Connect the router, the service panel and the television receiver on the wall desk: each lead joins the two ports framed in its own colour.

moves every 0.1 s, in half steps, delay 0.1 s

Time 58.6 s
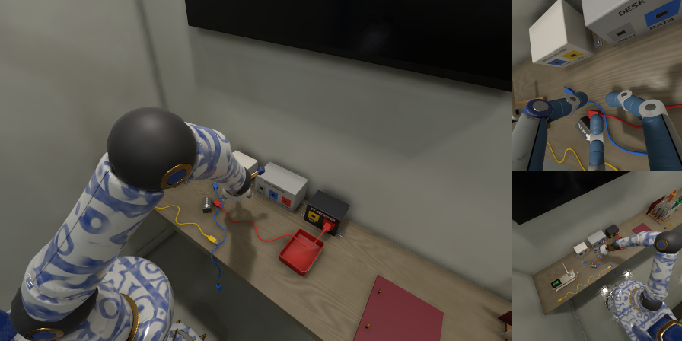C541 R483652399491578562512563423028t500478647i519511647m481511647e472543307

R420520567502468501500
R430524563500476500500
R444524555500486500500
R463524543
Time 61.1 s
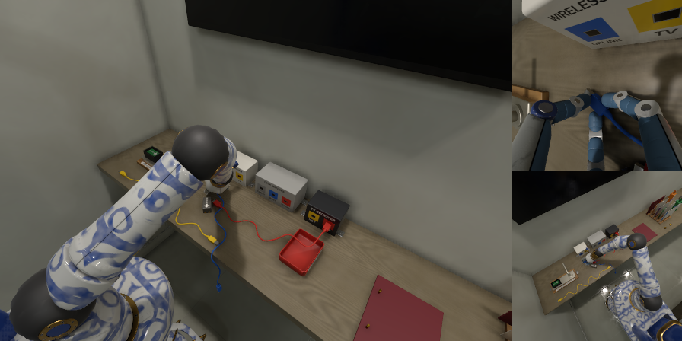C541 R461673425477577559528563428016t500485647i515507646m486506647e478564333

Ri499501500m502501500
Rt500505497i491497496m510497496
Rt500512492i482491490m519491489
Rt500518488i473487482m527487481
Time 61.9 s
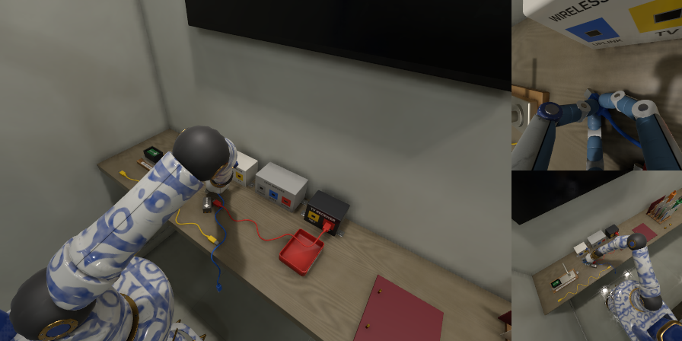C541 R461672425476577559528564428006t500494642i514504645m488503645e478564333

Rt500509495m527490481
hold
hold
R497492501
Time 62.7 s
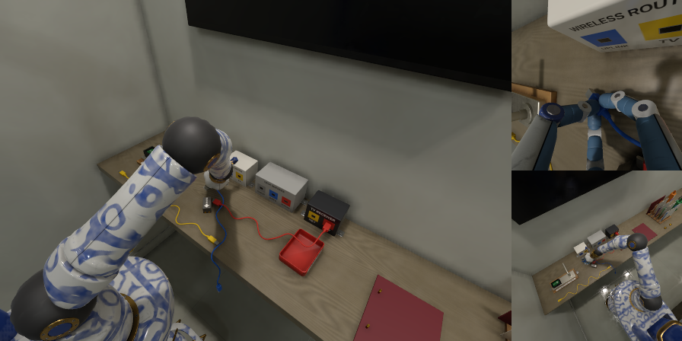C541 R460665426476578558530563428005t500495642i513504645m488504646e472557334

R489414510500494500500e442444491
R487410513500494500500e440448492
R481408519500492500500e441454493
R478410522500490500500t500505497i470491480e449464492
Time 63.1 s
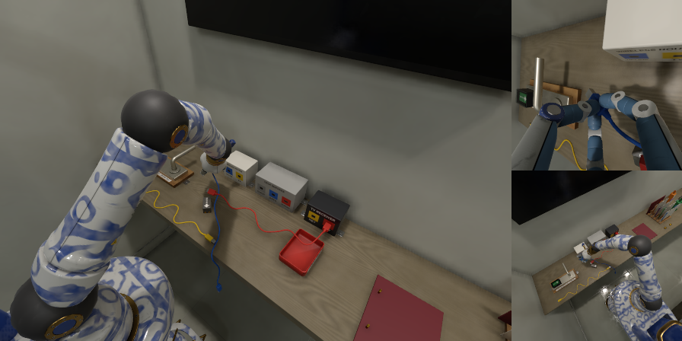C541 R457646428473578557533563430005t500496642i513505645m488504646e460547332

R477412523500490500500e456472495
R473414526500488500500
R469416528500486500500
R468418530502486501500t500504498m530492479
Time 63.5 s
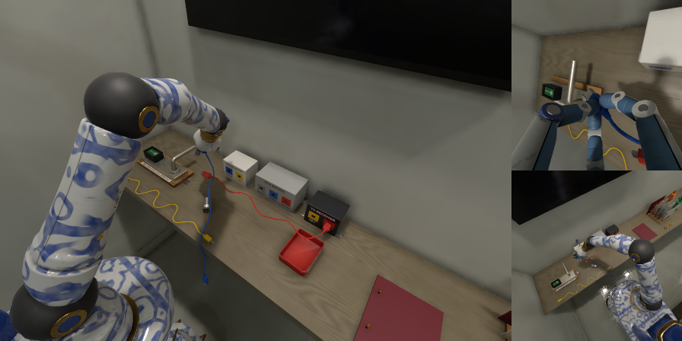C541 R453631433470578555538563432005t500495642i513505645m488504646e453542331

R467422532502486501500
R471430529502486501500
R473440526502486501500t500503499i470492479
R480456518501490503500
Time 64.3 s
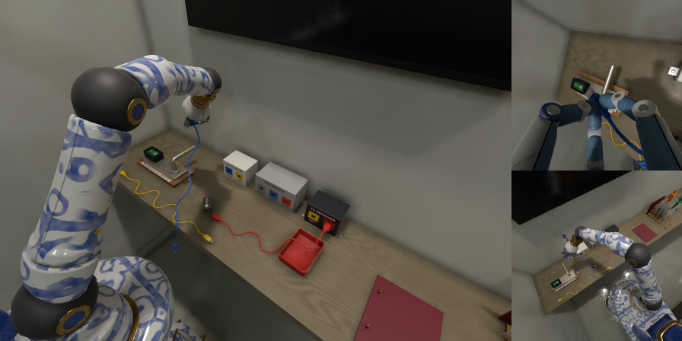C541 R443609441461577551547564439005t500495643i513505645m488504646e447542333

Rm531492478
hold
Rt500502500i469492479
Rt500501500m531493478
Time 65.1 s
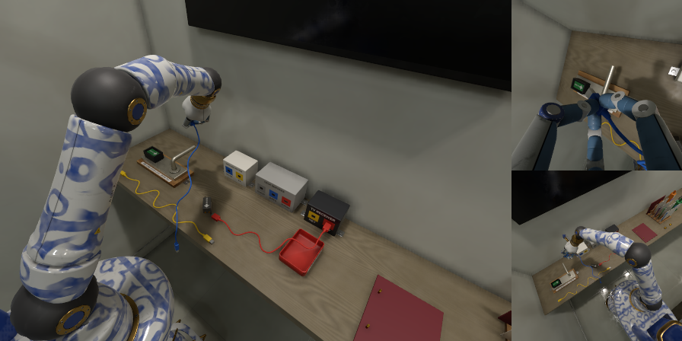C541 R443609441460577551546564439006t500494643i513505645m488504646e447542333

hold
Ri469493478m532493477
R498492499
R496474500502500501500
R490450501503498502500
R487426502503496502500i468493478
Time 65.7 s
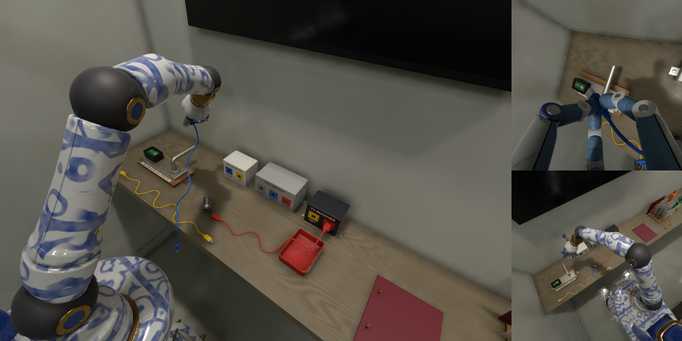C541 R443607441460576551546565439006t500494643i513505645m488504646e447541333

R486410501503496502500
R488402497505498503500
R491402492504498505500
R496404488504498505500
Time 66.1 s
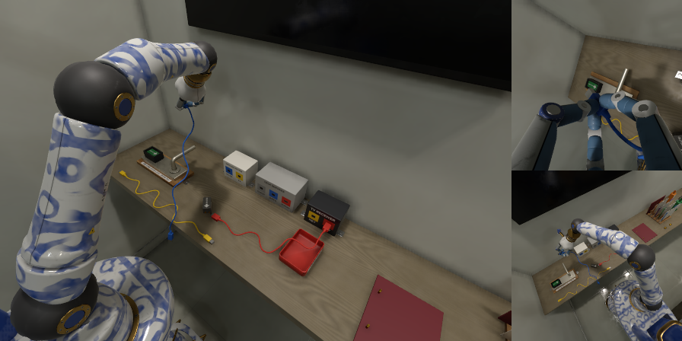C541 R440590441458574552547567442006t500494643i513505645m488504646e444538330

R500404484506496506500
R506404478507496504500
R514406473506498506500
R521412468506498506500
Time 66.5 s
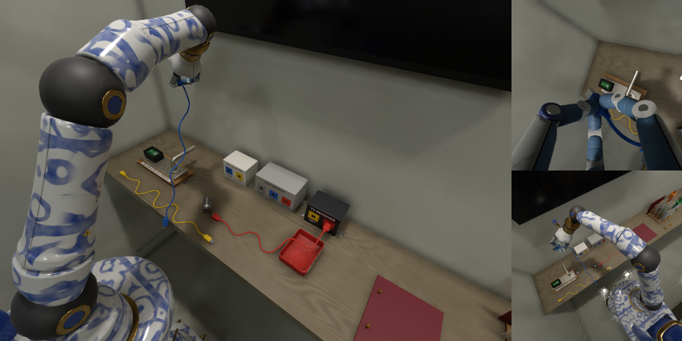C541 R440569437455571554546571446006t500494643i513505645m488504646e443536327

R532418463504498505500
R545428457502498504500
R555438451
R568456450502500501500
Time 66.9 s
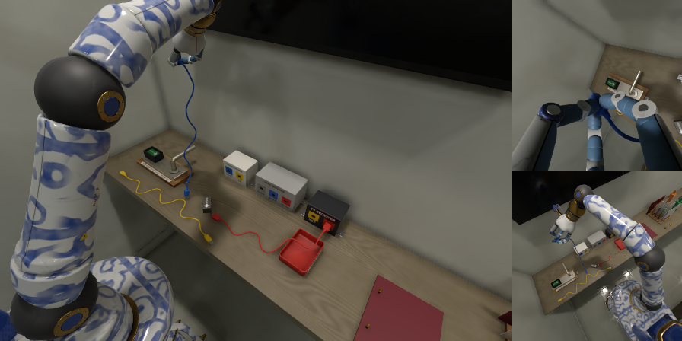C541 R446552430452568556544574449006t500494643i513505645m488504646e445536324

R577472449
R583486447
R585496448
R585504451
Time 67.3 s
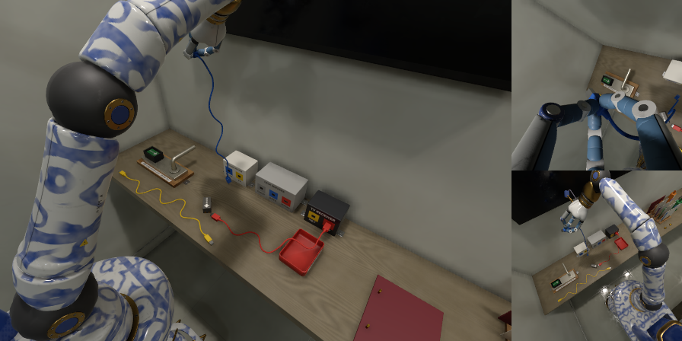C541 R461545419452567557543574449006t500494643i513505645m488504646e451536322

R585508451
R585512451
R581514455
R572514462
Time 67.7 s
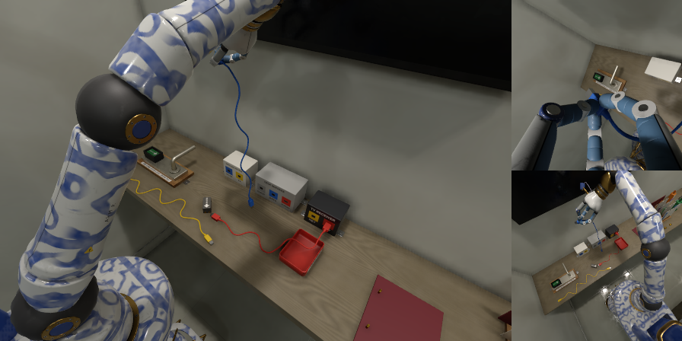C541 R479546409452567557543575449006t500494643i513505645m488504646e459540320

R559514468
R543510475
R528506484
hold
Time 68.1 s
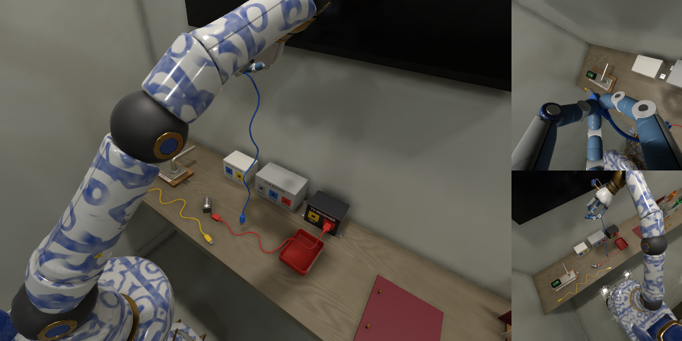C541 R491549402452567557543574449006t500494643i513505645m488504646e467544320

hold
R498500499
hold
hold
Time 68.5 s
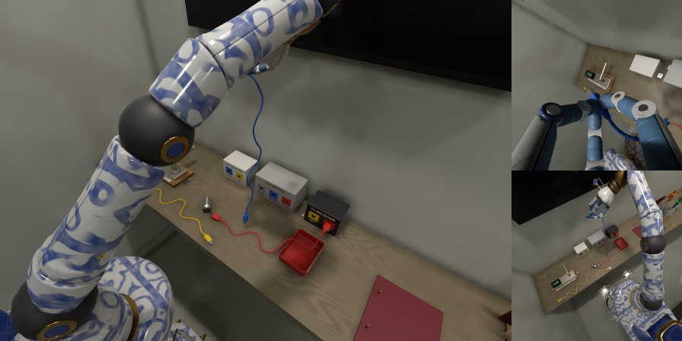C541 R493549401452567556543574449006t500494643i513505645m488504646e468546320

hold
hold
hold
hold
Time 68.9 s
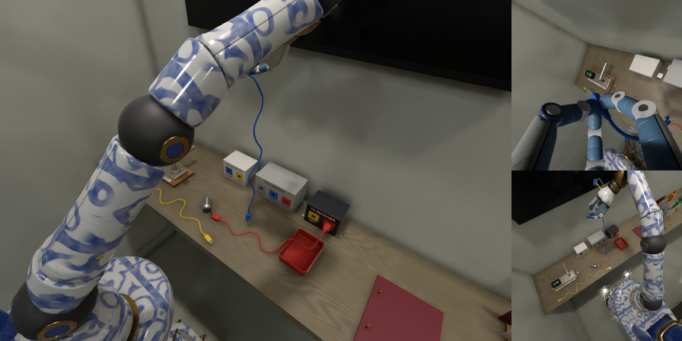C541 R493549401452567556543574449006t500494643i513505645m488504646e468545320

hold
hold
hold
hold
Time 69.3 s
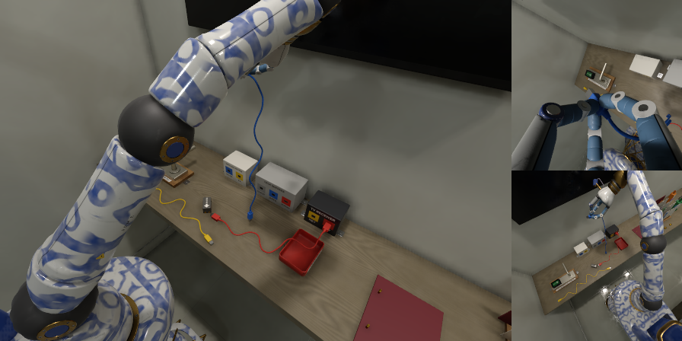C541 R493549401452567556543574449006t500494643i513505645m488504646e468545320

hold
hold
hold
hold
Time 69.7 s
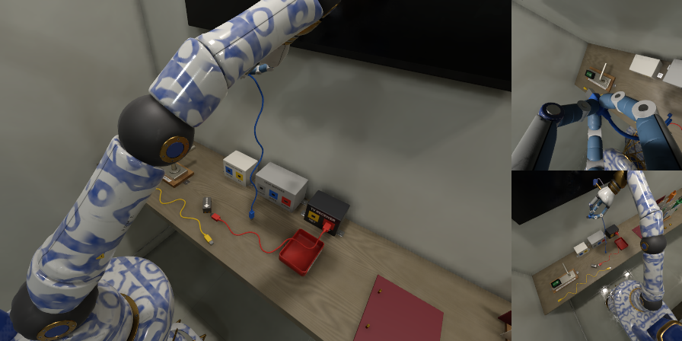C541 R493549401452567556543574449006t500494643i513505645m488504646e468545320

hold
hold
hold
hold
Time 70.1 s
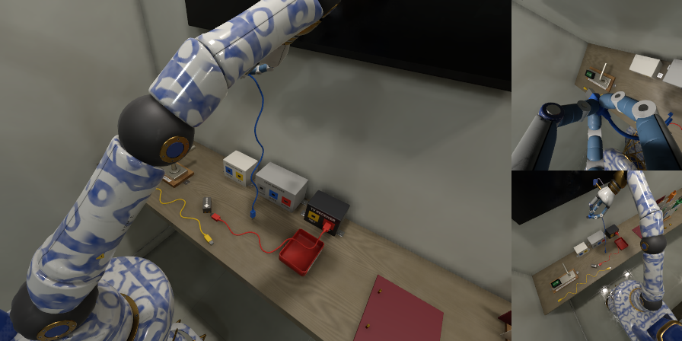C541 R493549401452567556543574449006t500494643i513505645m488504646e468545320

hold
hold
hold
hold
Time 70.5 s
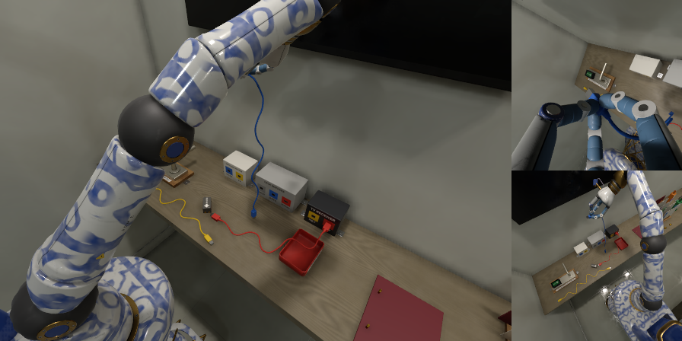C541 R493549401452567556543574449006t500494643i513505645m488504646e468545320

hold
hold
hold
hold
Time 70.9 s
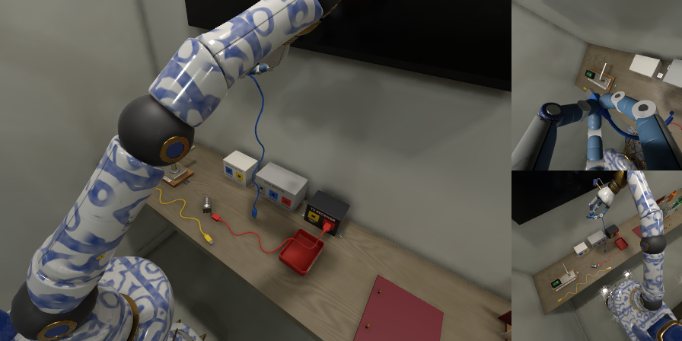C541 R493549401452567556543574449006t500494643i513505645m488504646e468545320

hold
hold
hold
hold
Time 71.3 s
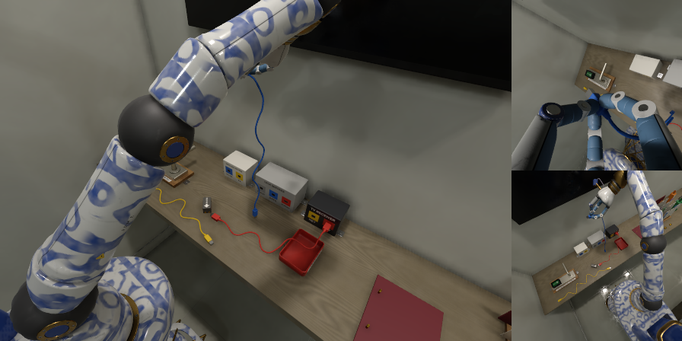C541 R493549401452567556543574449006t500494643i513505645m488504646e468545320

hold
hold
hold
hold
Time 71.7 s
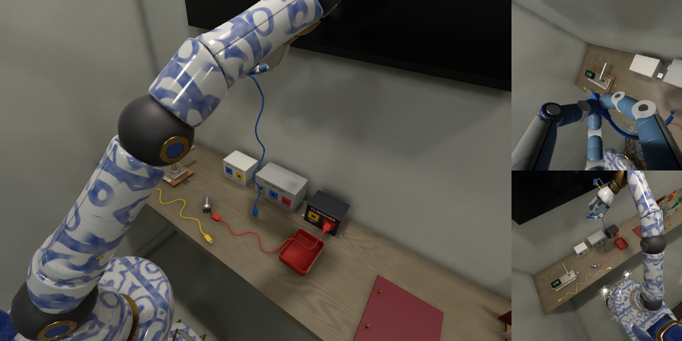C541 R493549401452567556543574449006t500494643i513505645m488504646e468545320

hold
hold
hold
R499500502
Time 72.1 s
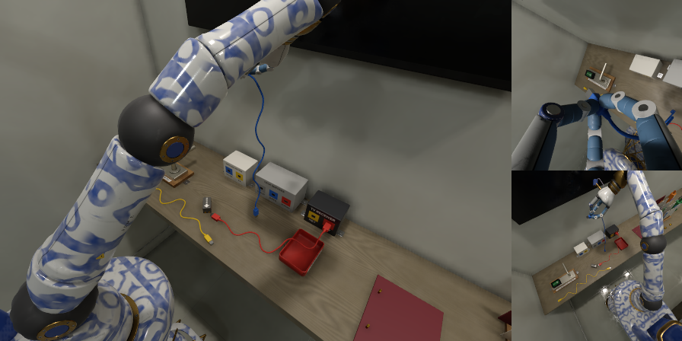C541 R493549401452567556543574449006t500494643i513505645m488504646e468545320

R491508507
R483518513
R473528521
R466534526498500499500
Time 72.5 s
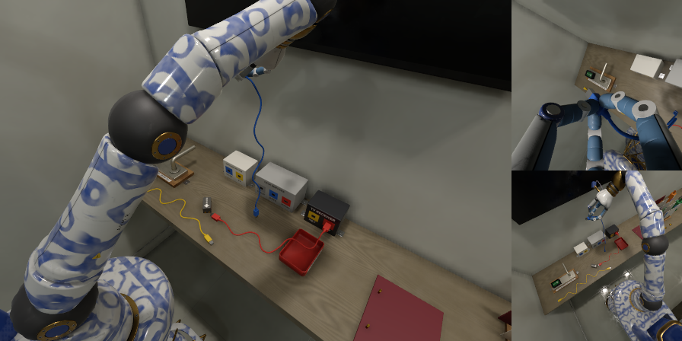C541 R491552403452567556543574449006t500494643i513505645m488504646e466544319

R459544529498500496500m532494477
R453552532
R446558535498500496500
R443562536495502497500
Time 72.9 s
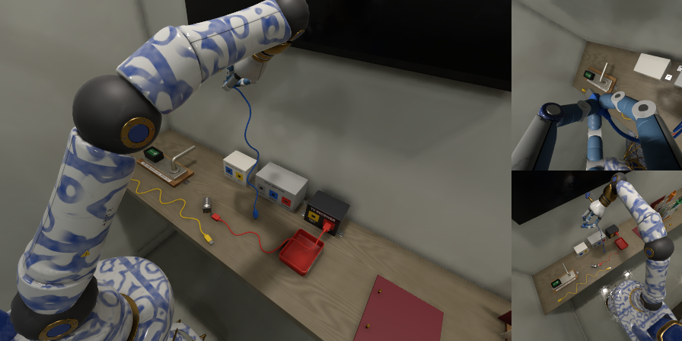C541 R482562409452568556544573448006t500495643i513505645m488504646e459538317

R437570535495502497500
R432578536494502494500
R428584534494502494500
R427584533492504493500
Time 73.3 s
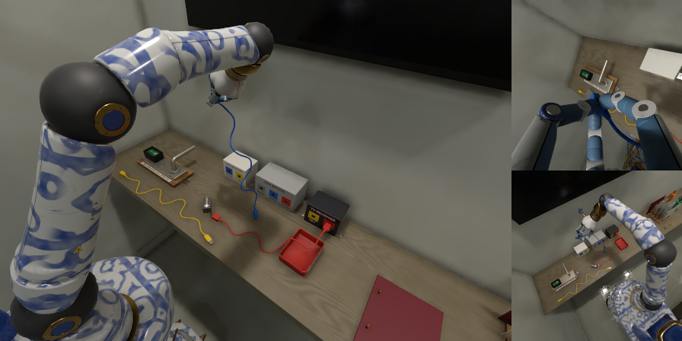C541 R468578417455571553546570445006t500495643i513505645m488504646e451535317

R430586528492506493500e476492502
R429586525491510492500e476494504
R432592520489514491500
R435594515489518491500
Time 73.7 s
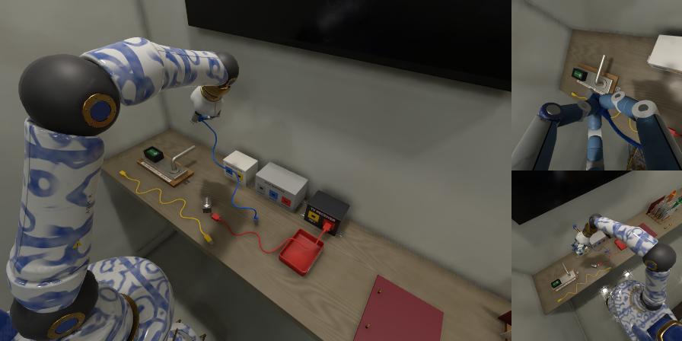C541 R454596423461577551546564439006t500495643i513505645m488504646e446533318

R443600506491520492500
R450602498493522496500
R460606490497528498500
R471604483497532498500
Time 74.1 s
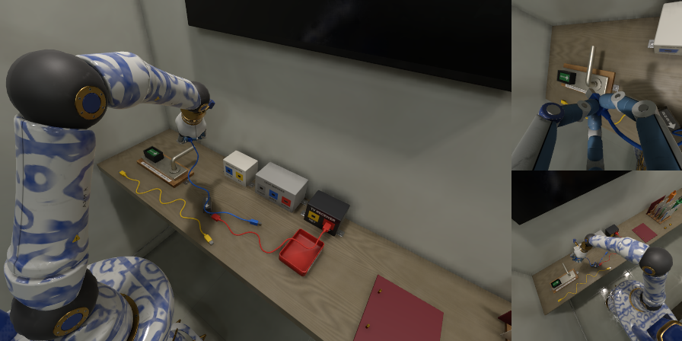C541 R443618424472581551538559429006t500494643i513505645m488504646e441533321

R489604479498536499500
R507600481498538499500
R528594484503538499500
R542588488507538500500
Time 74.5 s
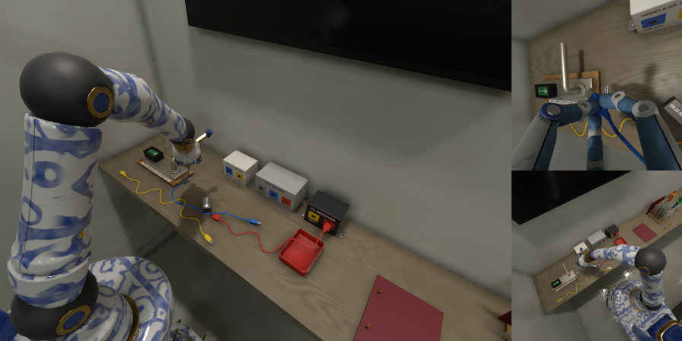C541 R442639420486582556519558421006t500494643i513505645m488504646e441534324

R552576494509538501500
R555560502511538502500e607558508
R549544511512540500500e584558511
R544534517513540498500e561554518
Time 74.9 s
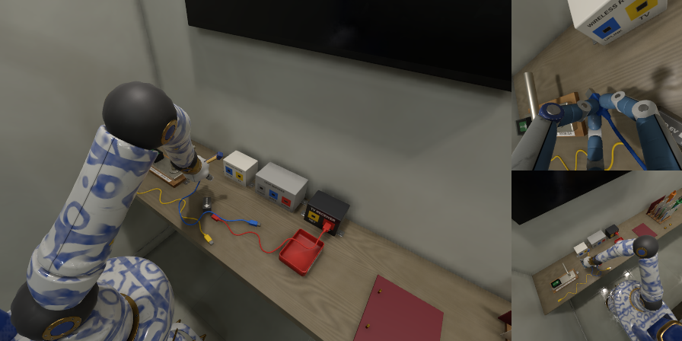C541 R453655420502578563497563422006t500494643i513505645m488504646e460544327

R538528518513540498500
R531522519514540497500
R525518520512538496500
R522516518510538495500
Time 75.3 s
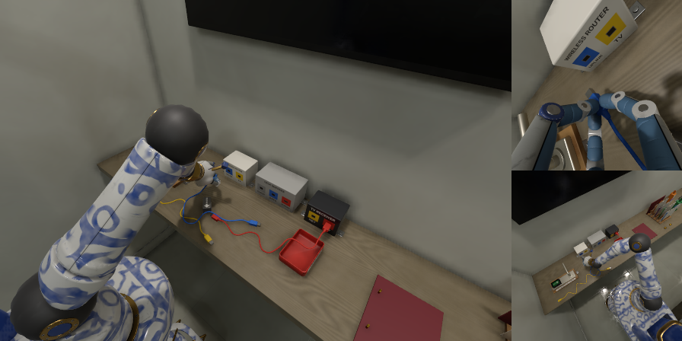C541 R461660424522572566477569432006t500494643i513505645m488504646e470554332

R519514516510534495500
R518510513509530493500
R513508510506522494500
R508506507503514495500
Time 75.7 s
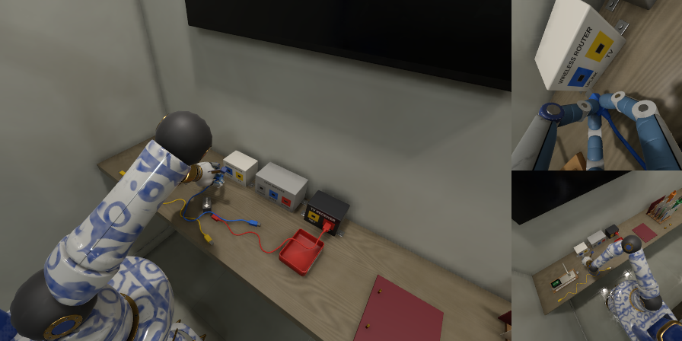C541 R465663427539567563465574443006t500494643i513505645m488504646e470561339

hold
R502500501501502498500
hold
hold
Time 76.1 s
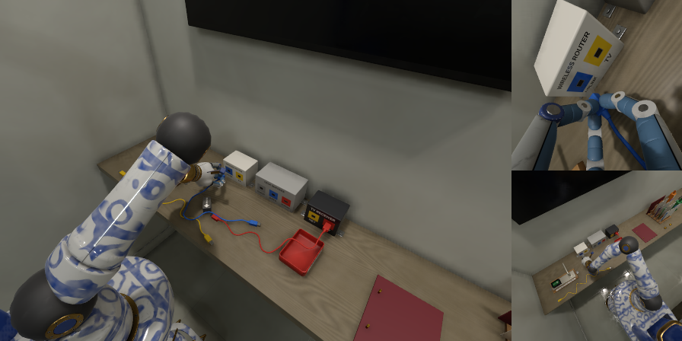C541 R466663428543565562464576446006t500495643i513505645m488504646e469563342

R505500515501500498500
R511502525
R511502525
R510500515
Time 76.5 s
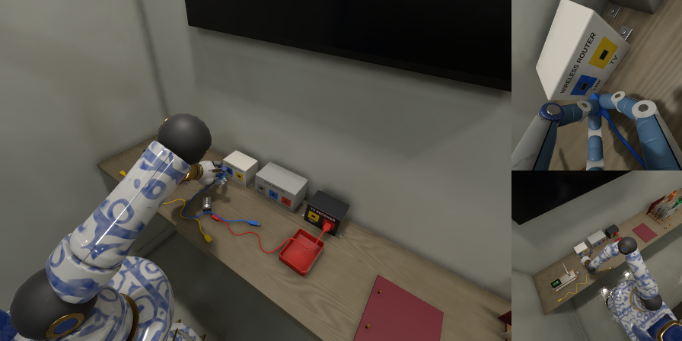C541 R468664431544565563464576446006t500495643i513505645m488504646e469564343

R507498509
R507498509
R505500508
R503500507
